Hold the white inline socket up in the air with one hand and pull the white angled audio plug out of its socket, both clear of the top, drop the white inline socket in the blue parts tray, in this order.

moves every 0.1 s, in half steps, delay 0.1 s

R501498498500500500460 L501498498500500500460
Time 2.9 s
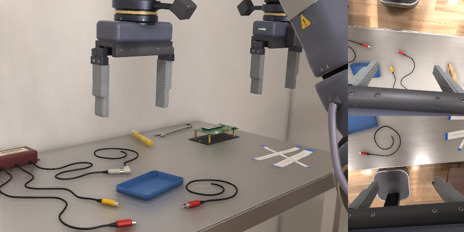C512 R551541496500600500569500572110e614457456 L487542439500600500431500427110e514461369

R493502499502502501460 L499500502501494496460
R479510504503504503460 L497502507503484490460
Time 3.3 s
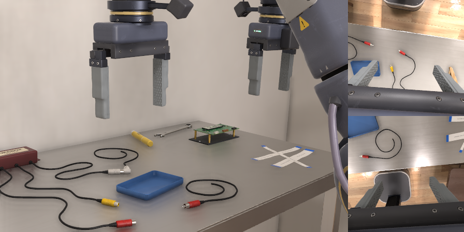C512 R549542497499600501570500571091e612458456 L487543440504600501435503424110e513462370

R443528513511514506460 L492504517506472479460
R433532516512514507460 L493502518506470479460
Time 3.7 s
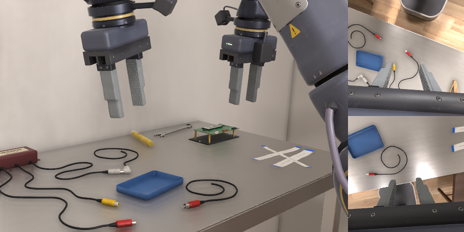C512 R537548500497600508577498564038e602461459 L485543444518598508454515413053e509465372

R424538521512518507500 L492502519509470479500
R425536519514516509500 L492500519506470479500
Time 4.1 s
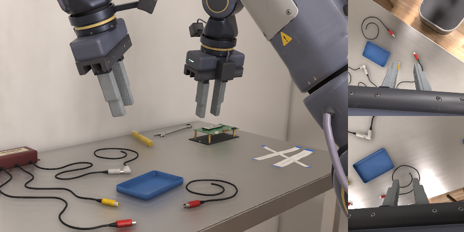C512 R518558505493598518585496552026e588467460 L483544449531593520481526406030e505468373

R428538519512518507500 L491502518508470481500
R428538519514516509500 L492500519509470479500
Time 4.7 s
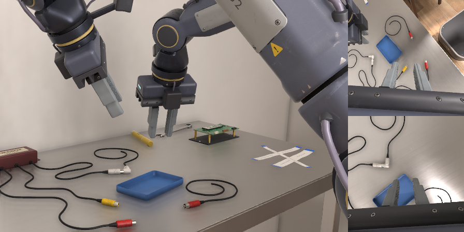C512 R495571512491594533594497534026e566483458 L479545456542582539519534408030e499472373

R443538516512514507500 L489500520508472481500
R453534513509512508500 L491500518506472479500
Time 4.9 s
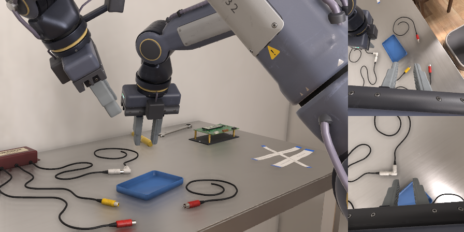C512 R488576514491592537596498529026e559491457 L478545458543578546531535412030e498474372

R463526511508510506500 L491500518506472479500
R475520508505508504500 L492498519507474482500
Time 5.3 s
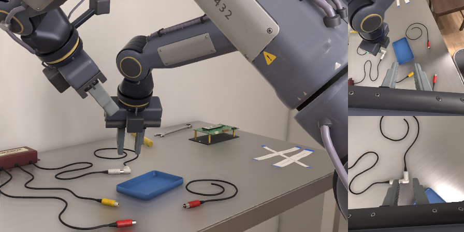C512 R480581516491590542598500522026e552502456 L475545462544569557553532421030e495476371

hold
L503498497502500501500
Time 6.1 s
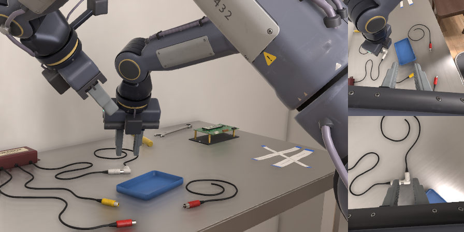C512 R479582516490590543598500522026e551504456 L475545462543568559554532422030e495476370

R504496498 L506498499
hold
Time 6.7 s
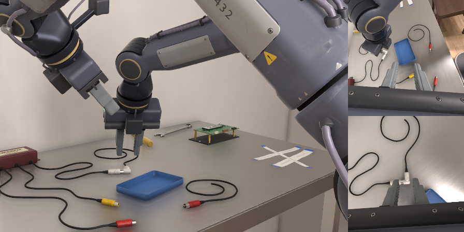C512 R480582517490590543598500522026e551504456 L475545462543568559554532422030e495475370

R499540520
R500532516
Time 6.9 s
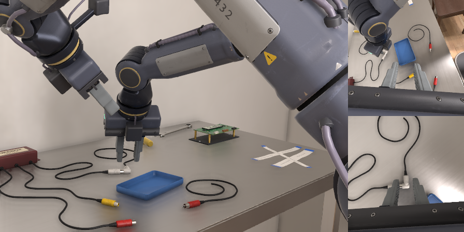C512 R479587519491590543598500521026e551508458 L475545463543568559554532422030e495476370

R500522510
R501508506
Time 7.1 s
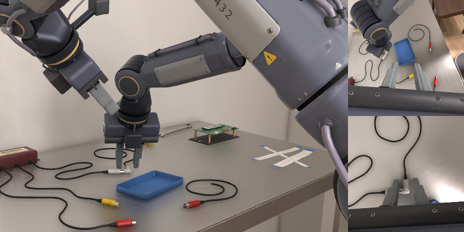C512 R479591521491590543598500522026e550512459 L475545463543568559554532422030e495476370

hold
hold
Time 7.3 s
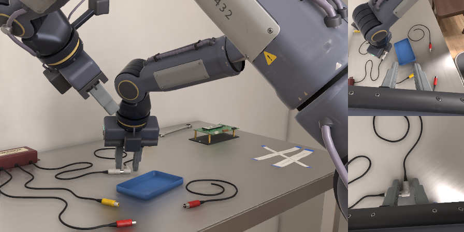C512 R479592522491590543598500522026e550514460 L475545462543568559554532422030e495475370

R503498500501500498474
hold
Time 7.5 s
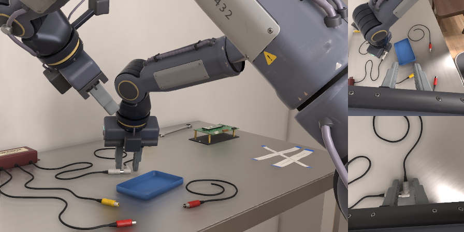C512 R479592522490590543598500522026e550514460 L475545462543568559554532422030e495475370

hold
hold
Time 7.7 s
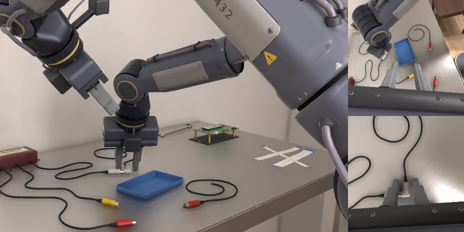C512 R479592522491590543598499522026e549515460 L475545462543568559554532422030e495475370

hold
hold
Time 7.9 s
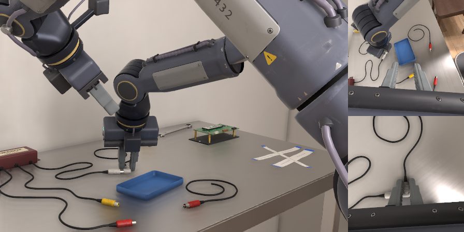C512 R479592522491590543598499522011e549515460 L475545462543568559554532422030e495475370

hold
hold
R503478497 L504502508
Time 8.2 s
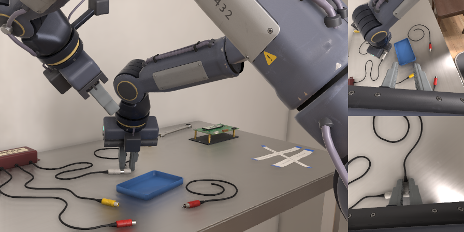C512 R479592522491590543598499522010e549515460 L475545462543568559554532422030e495476370

R504456495499500502500 L505506519
R503444490497490507500 L506508531
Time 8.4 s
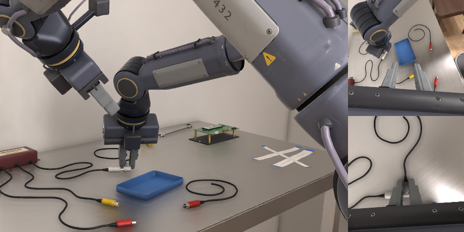C512 R479589522491590543598499522010e550514460 L475546464543568559554532422030e495476371

R505446484494480513500 L507510536
R506444474492474517500 L509514543
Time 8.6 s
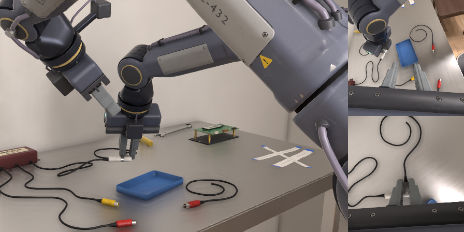C512 R479584520486590541596503526010e551508459 L476547467543568559554532422030e494477373

R508440465491470518500 L509518549500498500500
R510444456489468520500 L510516552
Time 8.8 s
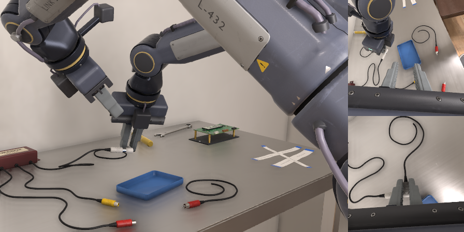C512 R479578517476590536593510536010e556498460 L476549472543568559554532422030e494480377

R513452452489468520500 L509514546
R516458446489468520500 L506514541
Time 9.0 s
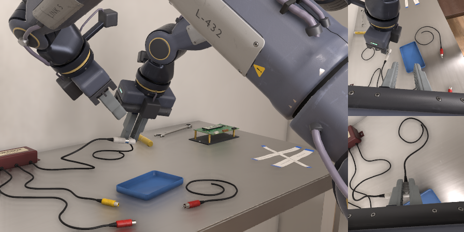C512 R480572513465589530587518546010e563489462 L477550478543568559555532423030e494483381

R517464441491470518500 L506512533
R516470446490474515500 L505508525
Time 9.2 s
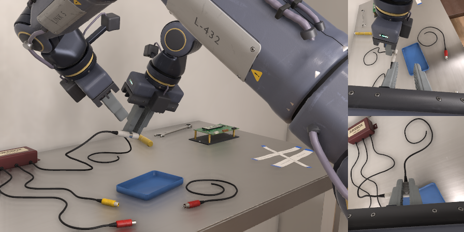C512 R482568507456587522579526555010e570483465 L478552482543568559555532423030e494485385

R512480456493480512500 L503504518
R507488475497488507500 L502502510
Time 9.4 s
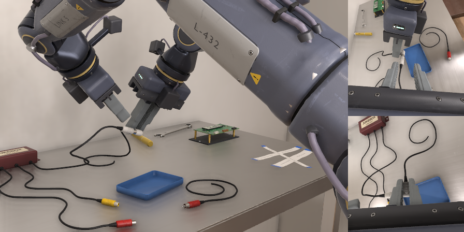C512 R483565501450585515573532561010e577479467 L478553485543568559555532423030e494487387

L503500503
hold
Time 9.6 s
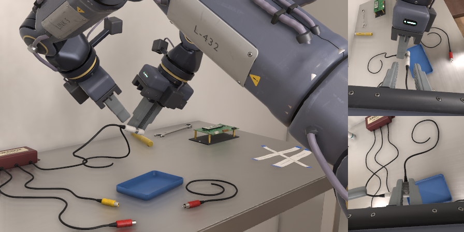C512 R484564499448584513570534563010e580478468 L478553486543568559555532423030e494488388

hold
hold
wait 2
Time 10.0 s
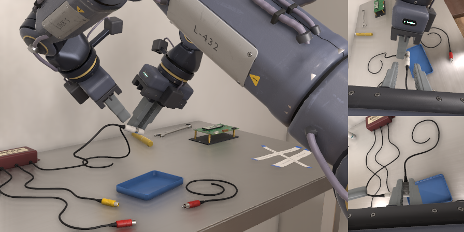C512 R484565500448584513570534563010e580478469 L478553486543568559555532423030e494488388

L500498497
hold
hold
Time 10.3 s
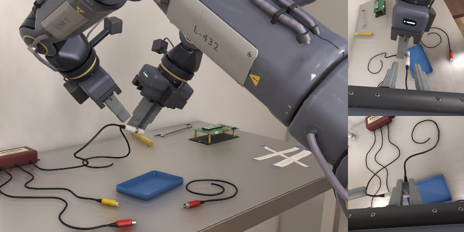C512 R484565500448584513570534563010e580478469 L478553486543568559555532423030e494488388

hold
L509514505
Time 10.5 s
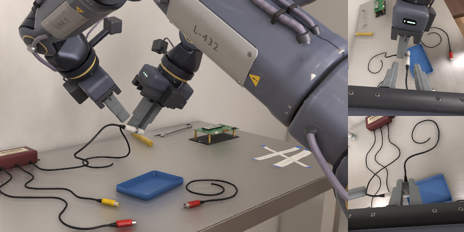C512 R484565499448584513570534563010e580478469 L478553485543568559555532423030e494488388

L514528511502502501500
L518536519
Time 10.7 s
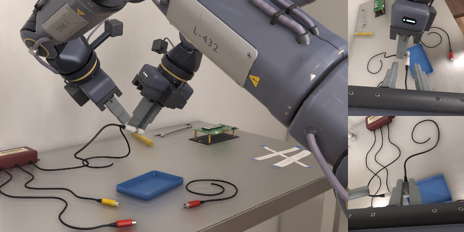C512 R484565499448584513570534563010e580478469 L479555486543568559555532423030e494489389

L516534521502502501500
L516528518
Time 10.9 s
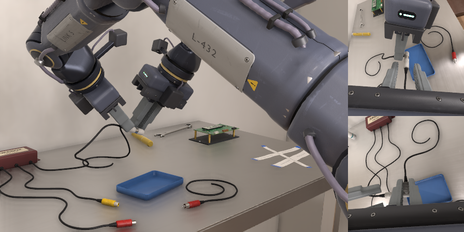C512 R484565500448584513570534563010e580478468 L480559489543568559554533422030e494491391

L512518510
L506506505
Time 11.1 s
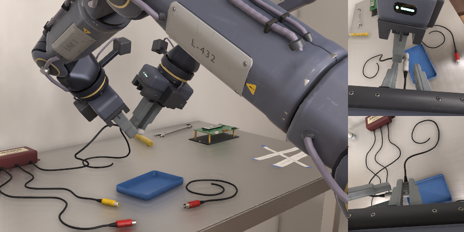C512 R484565500448584513570534563010e580478468 L482562491544568559553533422030e494493393

hold
L501498498
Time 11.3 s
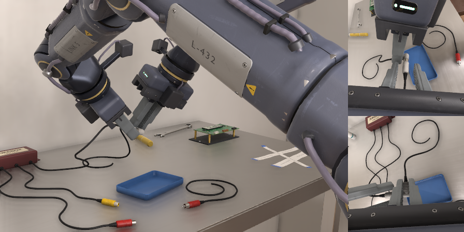C512 R484565499448584513570534563010e580478468 L482563491543568559553533422030e494493393

L503500497500500500470
hold
L501498498
hold
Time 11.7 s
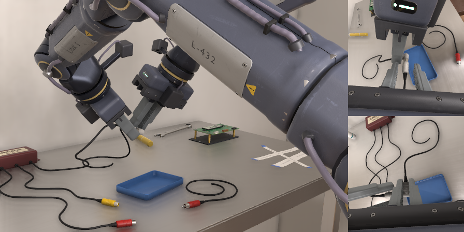C512 R484565500448584513570534563010e580478468 L482563491543568559553533422030e494494393

hold
hold
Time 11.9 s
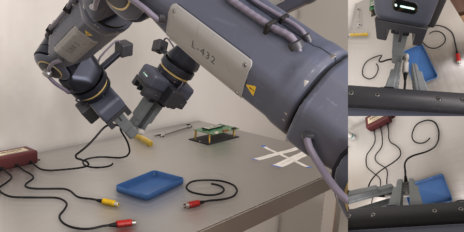C512 R484565500448584513570534563010e580478468 L482563491543568559553533422013e494494393

hold
hold
R506500502
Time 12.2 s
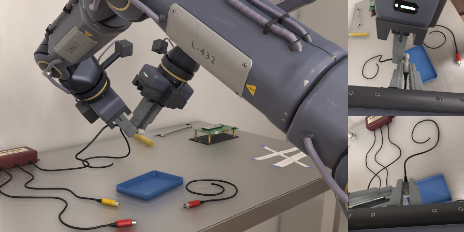C512 R484565499448584513570534563010e580478469 L482563491543568559553533422011e494494393

R509502505
R515506510500500500500
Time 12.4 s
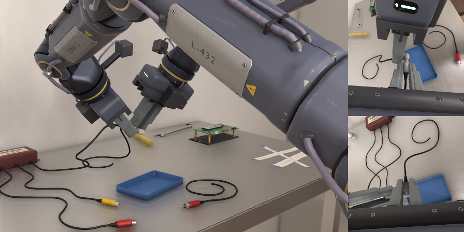C512 R484565500448584513570534563010e580478469 L482563491544568559553533422011e494494393

R519508515
R524510522
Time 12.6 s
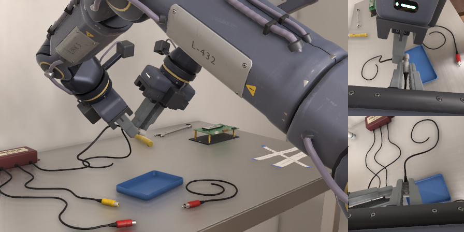C512 R485565500447584512569535563010e581478469 L483563492544568559553533422011e494494394

R531514528
R535516533
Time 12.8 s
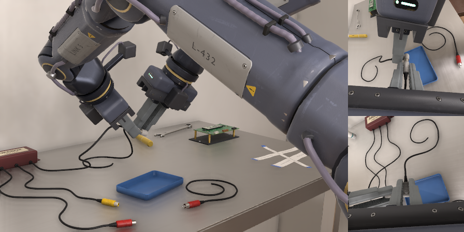C512 R486566501446584511569536563010e582478470 L484564492544568559553533422011e494494394

R528512525
R512504507
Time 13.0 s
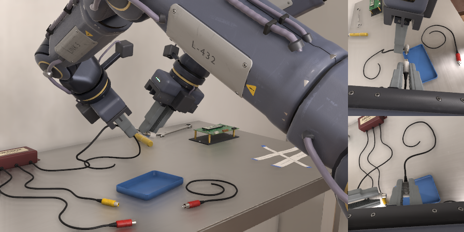C512 R490568505447584512570534563010e584479472 L482563491543568559553533422011e494494393

hold
hold
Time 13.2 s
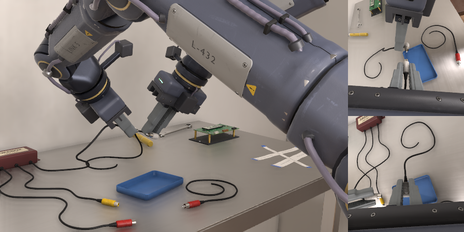C512 R491568506448584512570534563010e585479473 L482563491543568559553533422011e494494393

hold
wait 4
R493504512502508494500 L498496496
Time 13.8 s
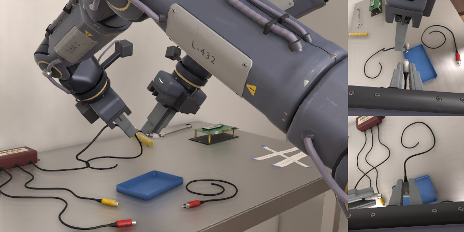C512 R491568506448584513570534563010e585479473 L482563491543568559553533422011e494494393

R485512524504518488500 L493494492
R480518530508526483500 L489494488
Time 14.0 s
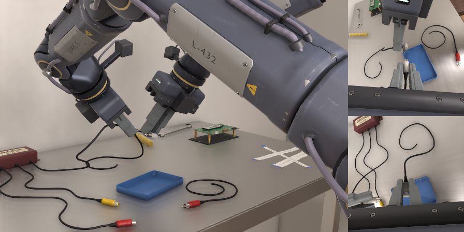C512 R490568507449585514571533562010e583479472 L482563491543568559553533422011e494494393

R481520533509528482500 L490494487
R481522533510528485500 L490492487
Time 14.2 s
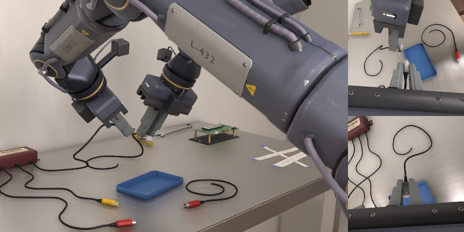C512 R487571511458588522580525554010e576481469 L480562490543568559553533422011e493493393

R484526533511530483500 L489490486
R486530530509530482500 L487490484
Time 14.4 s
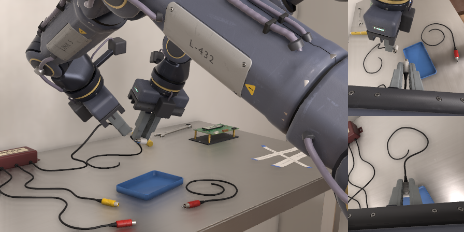C512 R485574515466589529587518546010e569485465 L479562488543568559553533422011e493493392

R487532526509528482500 L487492484
R492536522510528485500 L489494488
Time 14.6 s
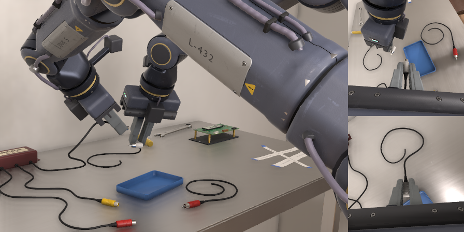C512 R484577518476591535593510536010e562490462 L478561487543568559553533422011e492493391

R496536517509524486500 L492494491
R498542512506516489500 L495494491
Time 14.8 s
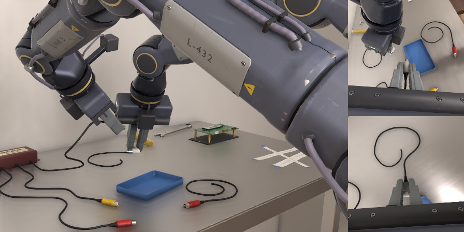C512 R483581521485590540596504527010e556498460 L476560486543568559553533422011e492492390

R498544509504508495500 L496494492
R499540504
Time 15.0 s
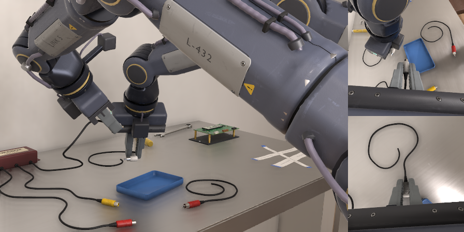C512 R482586522490590542597500522010e552505459 L475560485543568559553533422011e492492389

R500530503500500500520
hold
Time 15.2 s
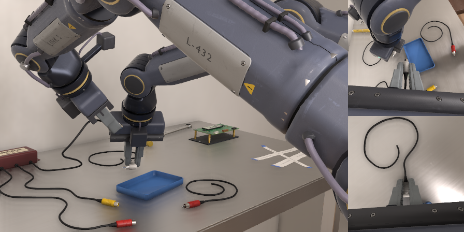C512 R482590522491590543598500522010e551509459 L475560485543568559553533422011e492492389

R501504498
hold
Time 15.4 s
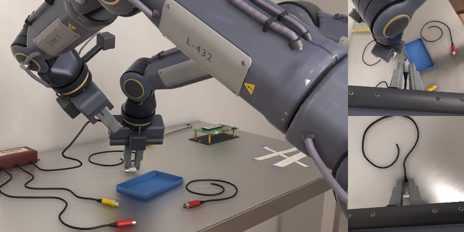C512 R482592522491590542598500522011e550511459 L475560485543568559553533422011e492492389

hold
hold
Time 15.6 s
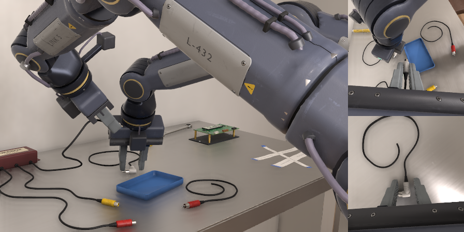C512 R482592522491590542598500522030e550511459 L475560485543568559553533422011e492492389

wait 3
R507478498
R513458497 L504500501
